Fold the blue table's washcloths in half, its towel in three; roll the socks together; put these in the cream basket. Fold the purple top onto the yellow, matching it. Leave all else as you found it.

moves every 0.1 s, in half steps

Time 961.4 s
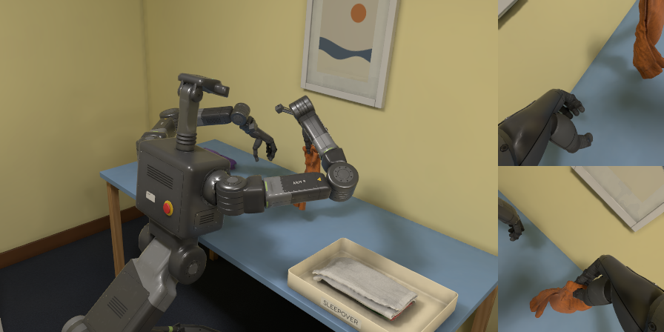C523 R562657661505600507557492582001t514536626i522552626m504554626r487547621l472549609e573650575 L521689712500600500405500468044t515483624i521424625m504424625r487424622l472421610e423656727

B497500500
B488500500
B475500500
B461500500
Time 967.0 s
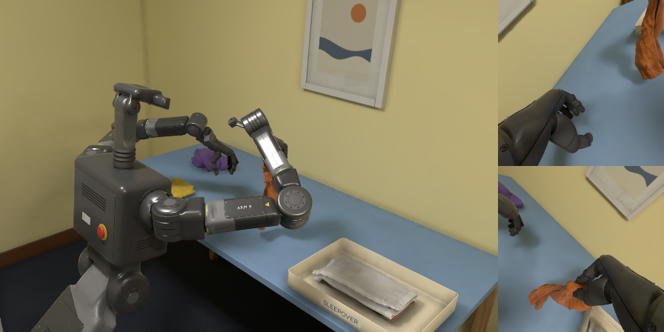C523 R522657617504600506558493581001t514536626i522552626m504554626r487547621l472549609e534651533 L481689674500600499405500468044t515483624i521424625m504424625r487424622l472421610e383656689

R500498430496506502500
R500498438496506502500
R500498446496504502500
R498500454496504504500
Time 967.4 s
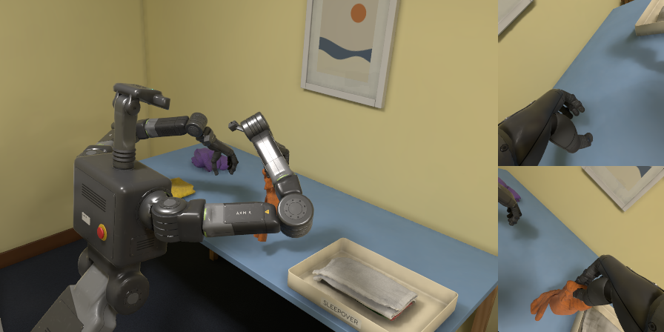C523 R522658605503600504561495579001t514536626i522552626m504554626r487547621l472549609e534651523 L481689674500600500405500468044t515483624i521424625m504424625r487424622l472421610e383656689

R498500458496506504500
R498500466498506502500
R498500472498506502500
R498500478496504502500
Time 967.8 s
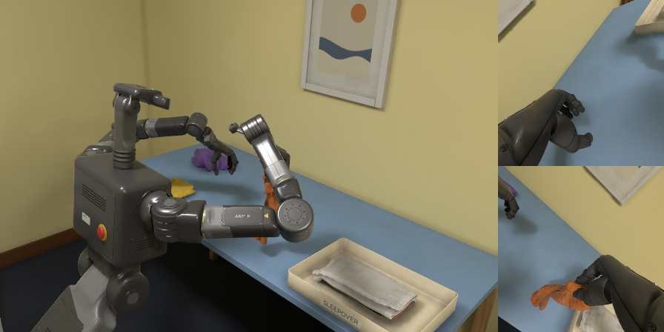C523 R522658598501600502565498576001t514536626i522552626m504554626r487547621l472549609e534652517 L481689674500600500405500468044t515483624i521424625m504424625r487424622l472421610e383656689

R498500484496504502500e498492486
R498502490498506502500e496484486
R498506494498506502500e498490488
R496518502498506502500e500500500
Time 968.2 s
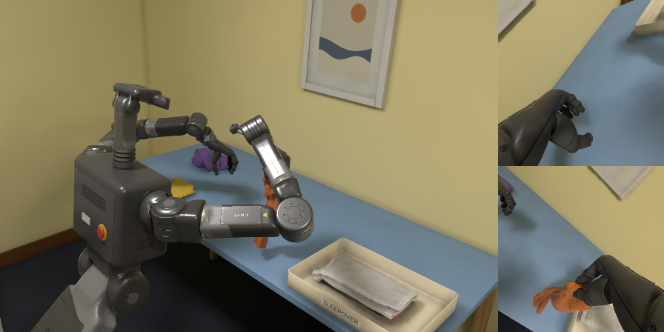C523 R522659596500600500567500574001t514536626i522552626m504554626r487547621l472549609e533650515 L481689674500600500405500468044t515483624i521424625m504424625r487424622l472421610e383656689

R494532510e502510502
R492538516500504500500
R492534518
R492526524
